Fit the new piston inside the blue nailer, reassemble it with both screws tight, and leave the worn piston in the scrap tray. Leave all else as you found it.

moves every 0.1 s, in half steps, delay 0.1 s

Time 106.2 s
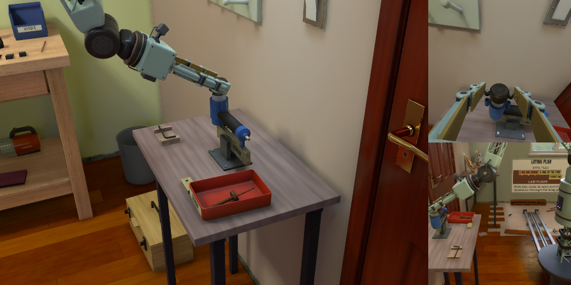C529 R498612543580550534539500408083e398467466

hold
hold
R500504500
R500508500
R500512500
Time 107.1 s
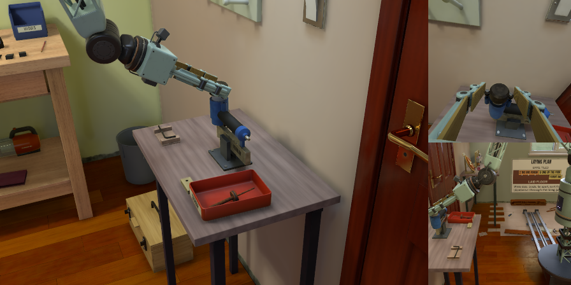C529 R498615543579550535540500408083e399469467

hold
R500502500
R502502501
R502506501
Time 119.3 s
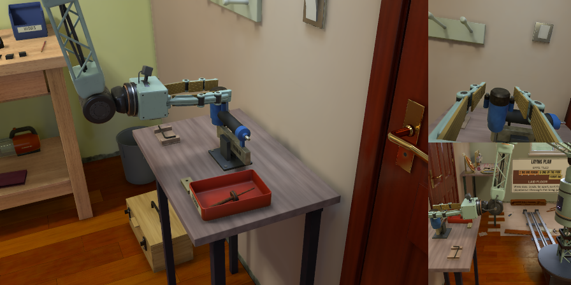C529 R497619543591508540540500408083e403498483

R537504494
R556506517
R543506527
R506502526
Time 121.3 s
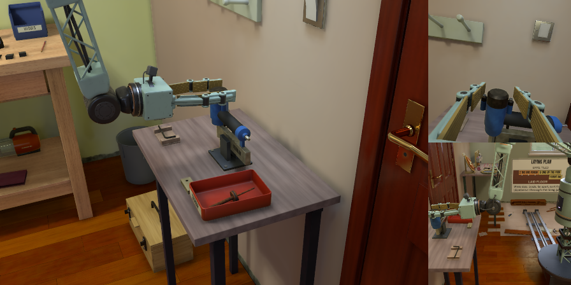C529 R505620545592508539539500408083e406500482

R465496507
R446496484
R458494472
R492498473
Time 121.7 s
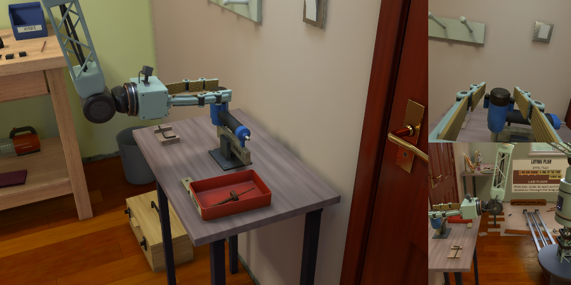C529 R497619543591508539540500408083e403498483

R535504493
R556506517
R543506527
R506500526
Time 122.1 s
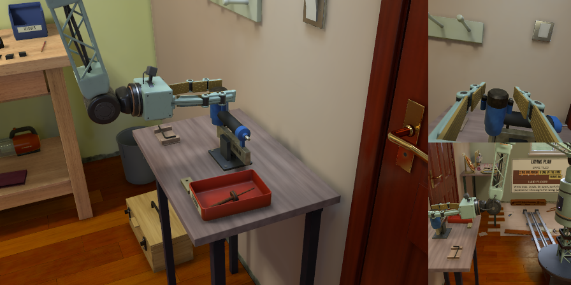C529 R505620545592508539539500408083e406500481

R465496507
R443494485
R452494486
hold
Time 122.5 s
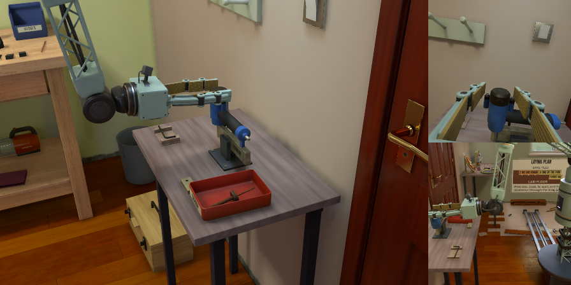C529 R497619543592509539540500408083e403498483

hold
hold
R496498498
R499498493
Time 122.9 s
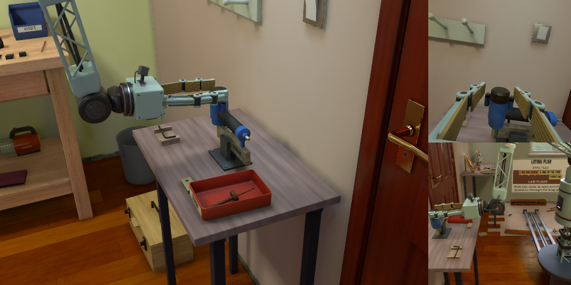C529 R497619543592508539539500408083e402498483

R500500494
hold
hold
hold
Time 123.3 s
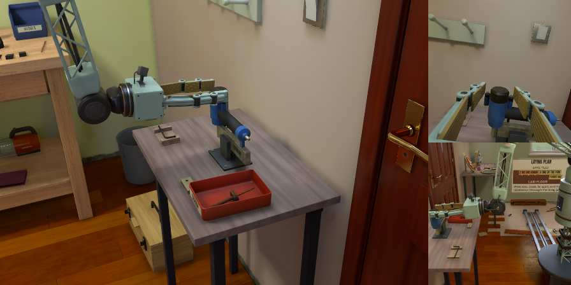C529 R497619542592508539539500408083e402498483

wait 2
R503500493
R511500489
R536502502
R557504515
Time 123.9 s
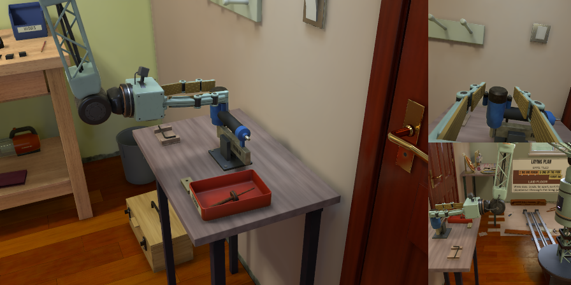C529 R498619542591508540540500408083e404498482

R546506519
R512502512
R470496494
R446494480
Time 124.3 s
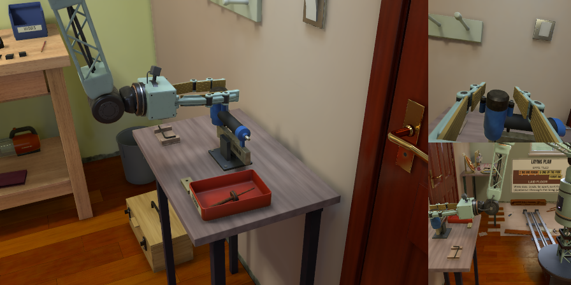C529 R504620545592508539539500408083e406500482

R459494474
R496500483
R536506502
R557506515
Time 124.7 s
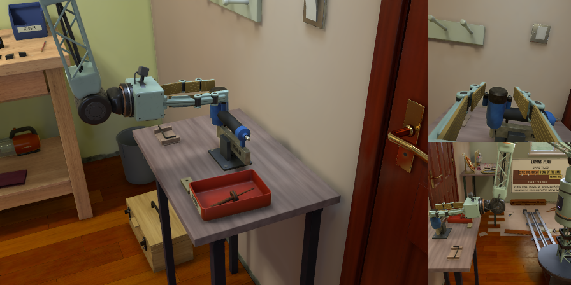C529 R498619542591508540540500408084e404498482

R548506520
R512502514
R472496495
R448496480
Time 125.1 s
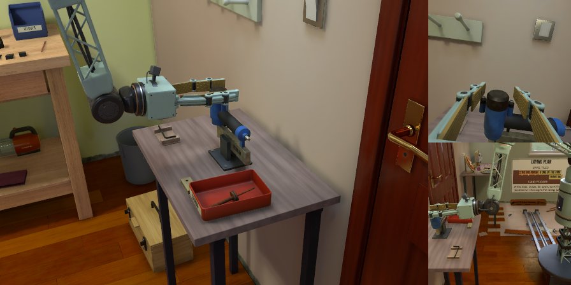C529 R504620545592508539539500408083e406500482

R459496474
R494500482
R536504502
R558506516
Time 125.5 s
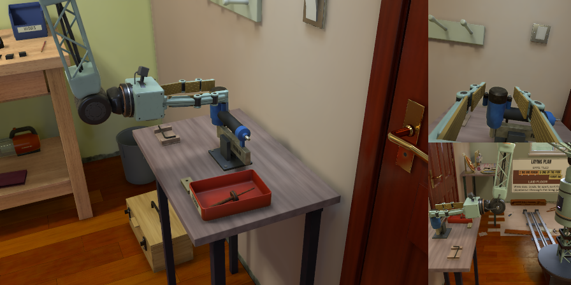C529 R498619542591508540540500408084e404498482

R548506520
R515504515
R474496496
R449496481
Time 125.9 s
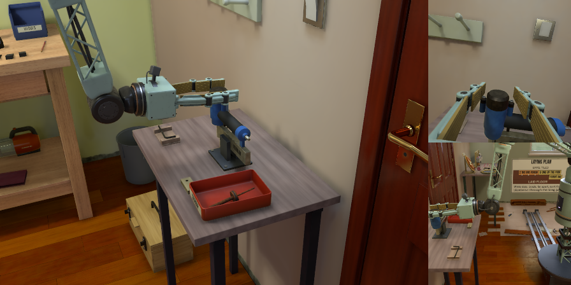C529 R504620545591508539540500408083e406499482

R456494482
hold
R500502500500502500500
hold
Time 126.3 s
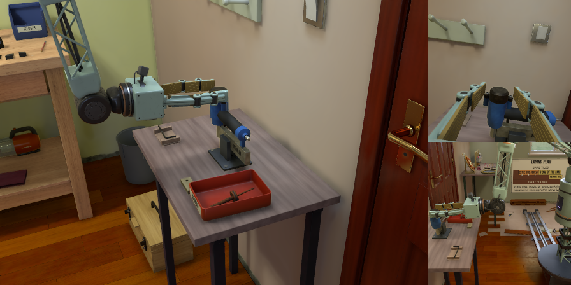C529 R497619542592509539539500408083e403498483

hold
hold
R493496497
R482492492
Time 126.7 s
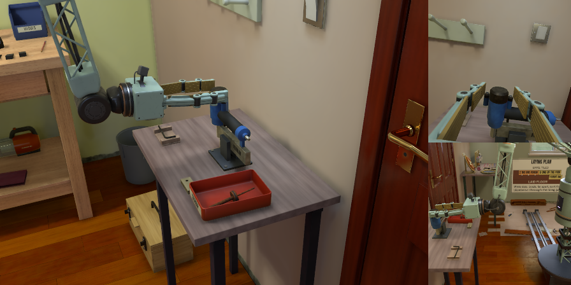C529 R497619542592509539539500408083e402497483

R466488488506502502500
R454490485510504506500
R443498485521508513500
R440504488531512519460
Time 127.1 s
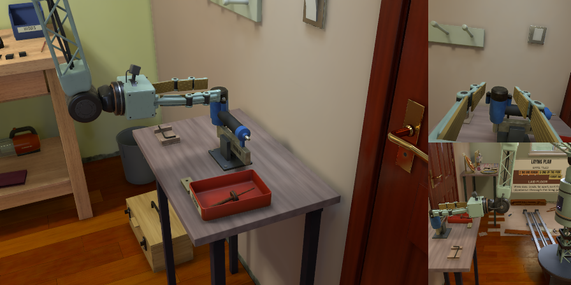C529 R489617539592510538538506408083e396493484

R436514493536514522460
R435516495539516525460
R437522495541516526460
R440524499541516526460
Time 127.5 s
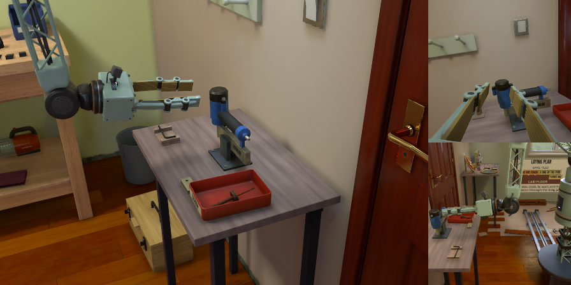C529 R475620538593515534526537411047e385491489

R444532505541516526470
R446536510540516528500
R449542513540516528500
R451544514540514528500
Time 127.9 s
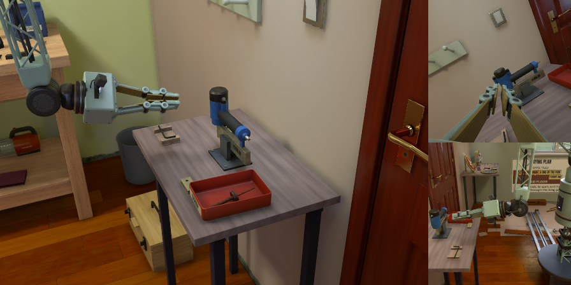C529 R464626539593523530508566425010e376492494

R450546516539514527500
R453544515539514527500
R454546518539514527500
R457548519539512525500
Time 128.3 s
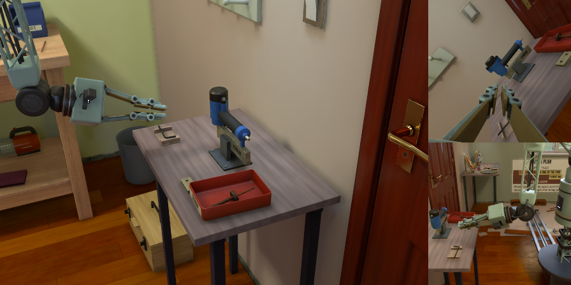C529 R453636542591531528487585448010e369494498

R464554530536510524500
R473560539532510522500
R482564544528510520500
R485562546525506519500
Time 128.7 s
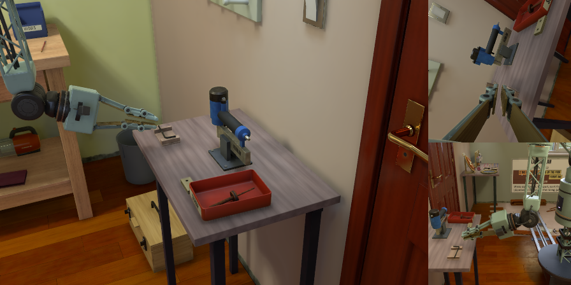C529 R447648549588537529470592474010e365502502

R489548537518504514500
R494532524511502509500
R497512512
hold
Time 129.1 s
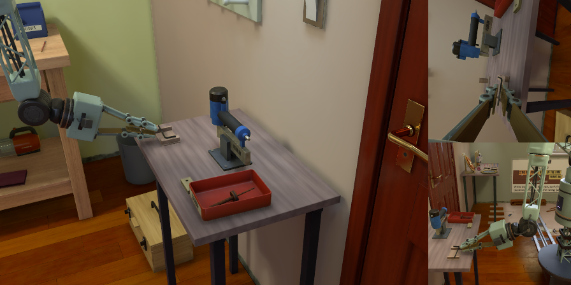C529 R445657556587540530462592486010e364508505

R500500500
hold
R503502499
R508502501
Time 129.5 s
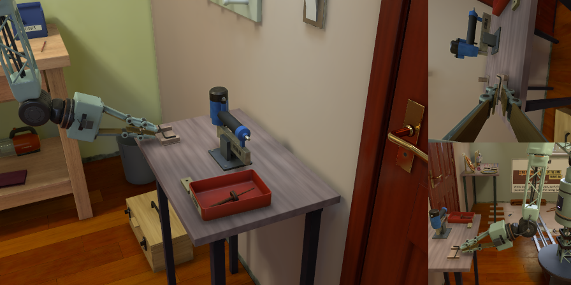C529 R445657556586541531462591486010e364508504

R513506505
R522512509
R528514512
R527512509
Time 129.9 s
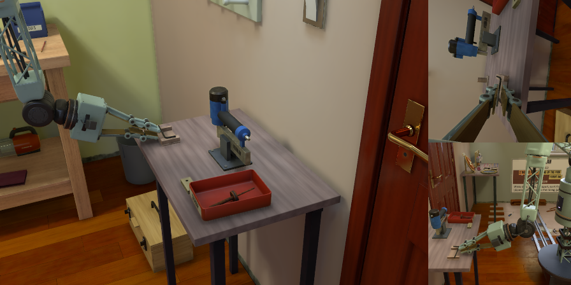C529 R448659557586541530462591486010e368510504

R519508506
hold
R506502502
R506502502502500501490
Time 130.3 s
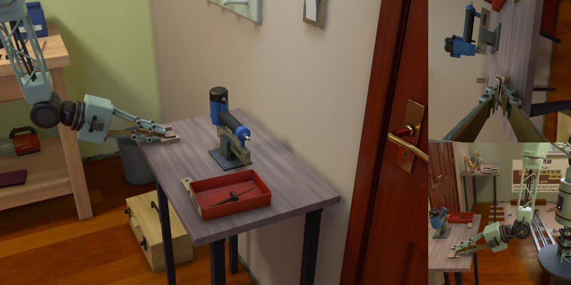C529 R451660558586541530462591486010e369511504

hold
hold
hold
R500502500
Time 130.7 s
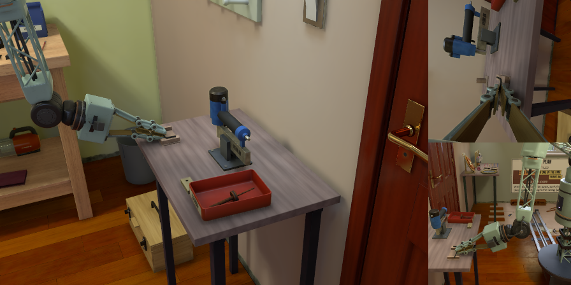C529 R452660559586541531462591487004e370511504

hold
R496494498
R494480498
R493468497
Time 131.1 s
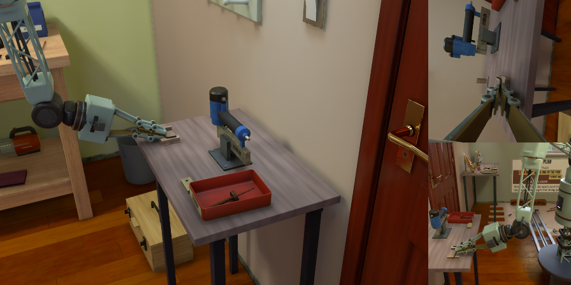C529 R452659558586541531462591487004e369510503

R493464497
R494472498
R498486499
hold
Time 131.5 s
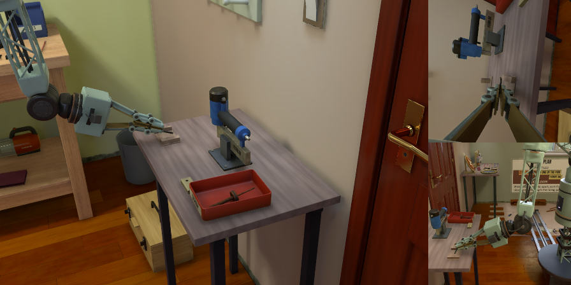C529 R450653558586541531461591486003e368504502

hold
hold
hold
R506486496496496505500
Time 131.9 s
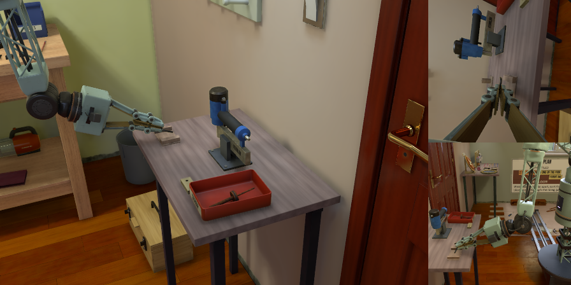C529 R450653558586541531461591487003e368504502

R516468492492494510500
R528446484485490520500
R537432479480488526500
R546422474478486532500
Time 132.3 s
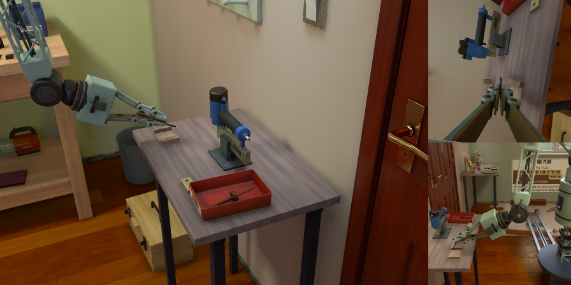C529 R456643555580552532454585476003e374488492

R549422475475484535500
R544434477475484535500
R537446483479486530500
R531458489486488524500
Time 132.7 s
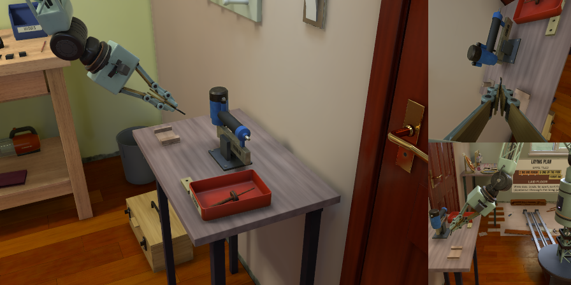C529 R465629550562573528440568457003e384466474

R527470492488490519500
R523474492490492513500
R520478493491494511500
R516480494491494511500
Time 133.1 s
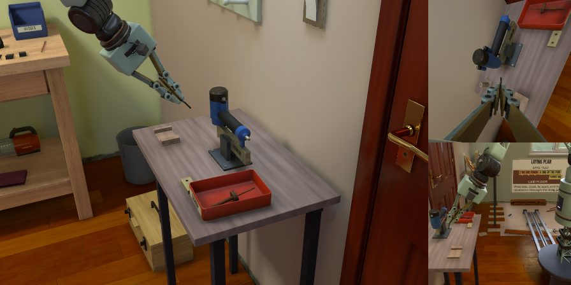C529 R470624548552582526436557449003e389460466

R515480495492494510500
R516482494492496510500
R518484494494496510500
R516482494494494510500
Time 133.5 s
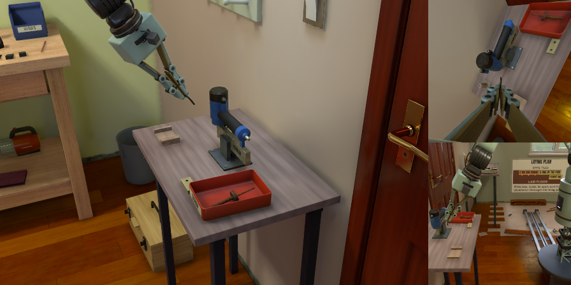C529 R473620547545587523434549444003e392458463

R518480494491494511500
R518478492490494513500
R521478491489492515500
R524474490489490517500
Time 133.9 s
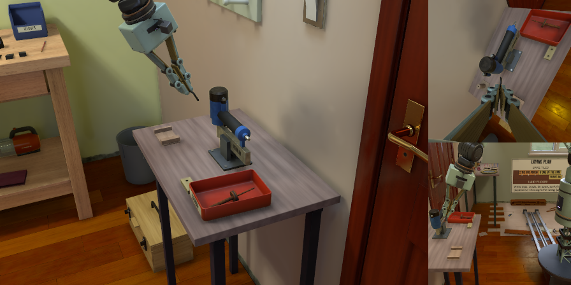C529 R477615546536592518433539437003e396458460

R531466487484488522500
R538462488480486526500
R548462488480486528500
R557466489480486528500
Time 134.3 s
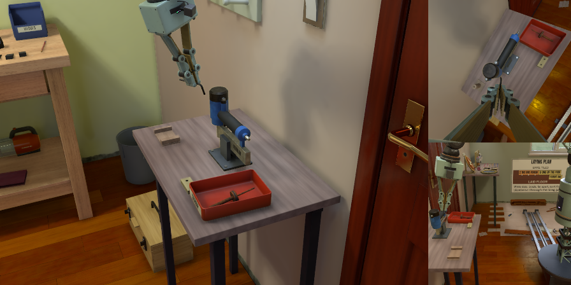C529 R484607543518598509434518427003e405464458

R561480489480486526500
R562494491482488523500
R549506492487492516500
R530512495492494508500
